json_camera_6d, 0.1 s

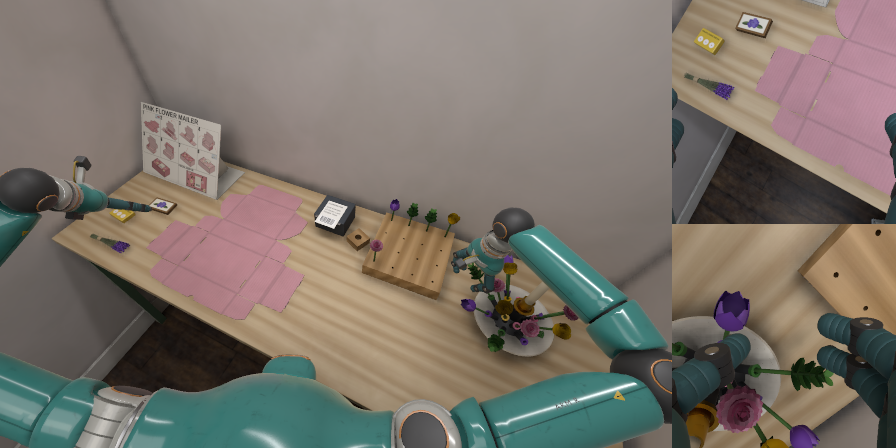R 344 139 800, -3 58 81, -39 -76 52, 42, tips 0 -30 145, 12 29 146, -12 29 146. L -529 -48 722, -16 2 99, 98 15 16, 126, tips 0 75 145, 12 -74 147, -12 -74 147. Base. Camera 898, -2 -64 -76
{"right": {"position": [0.344, 0.139, 0.800], "rotation": [-0.922, 0.297, -0.248, -0.385, -0.759, 0.524], "gripper": 0.042, "thumb": [0.000, -0.030, 0.145], "index": [0.012, 0.029, 0.146], "middle": [-0.012, 0.029, 0.146]}, "left": {"position": [-0.529, -0.048, 0.722], "rotation": [0.141, -0.989, 0.045, 0.977, 0.146, 0.157], "gripper": 0.126, "thumb": [0.000, 0.075, 0.145], "index": [0.012, -0.074, 0.147], "middle": [-0.012, -0.074, 0.147]}, "base": [0.000, 0.000, 0.000]}

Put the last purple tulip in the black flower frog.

{"right": {"position": [0.323, 0.109, 0.816], "rotation": [-0.725, 0.605, -0.329, -0.686, -0.589, 0.428], "gripper": 0.043, "thumb": [0.000, -0.031, 0.145], "index": [0.012, 0.029, 0.146], "middle": [-0.012, 0.030, 0.146]}, "left": {"position": [-0.529, -0.048, 0.722], "rotation": [0.141, -0.989, 0.045, 0.977, 0.146, 0.157], "gripper": 0.126, "thumb": [0.000, 0.075, 0.145], "index": [0.012, -0.074, 0.147], "middle": [-0.012, -0.074, 0.147]}, "base": [0.000, 0.000, 0.000]}
